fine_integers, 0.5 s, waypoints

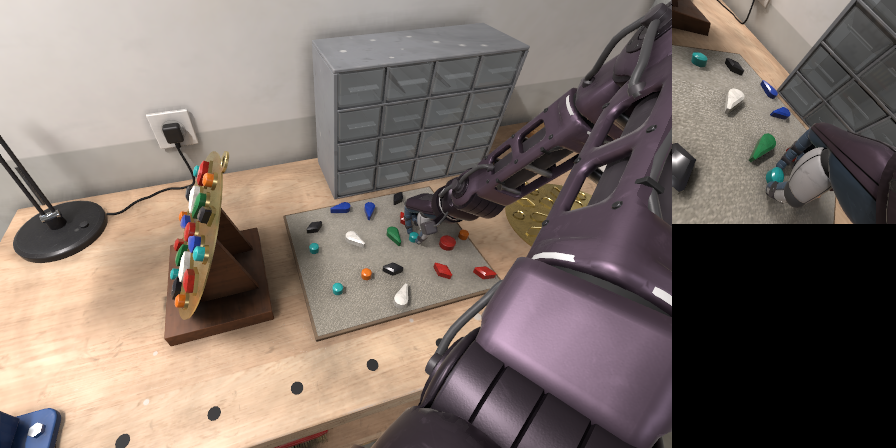R 334 -483 907, 0 0 -100, 96 -28 0, 10, tips 13 21 105, 13 50 106, 5 37 63, -9 34 56, -18 33 50. Base. Head -43 46. Camera 109 -58 1407, 51 -47 -72, -68 -73 0
33380,-48339,90658,-25132,-18805,-69,972,1265,2096,10467,1300,4992,10612,518,3665,6251,-856,3377,5582,-1761,3266,5015,0,0,0,-7512,8046

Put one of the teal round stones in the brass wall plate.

33281,-48787,92060,-25149,-18815,78,0,1362,3900,9967,1507,3645,9998,522,3684,5749,-851,3370,5145,-1675,3270,4725,19,36,14,-7487,8046
